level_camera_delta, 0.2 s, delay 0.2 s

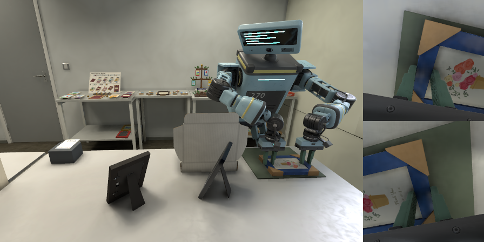R 429 501 840, 0 100 1, -100 1 -2, 26. L 612 501 842, -1 100 -1, -100 -1 -2, 26. Base. Camera 536, 0 32 95, 100 0 0

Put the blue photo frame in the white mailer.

R501490500500500500489 L500490501500500500489 B500500500
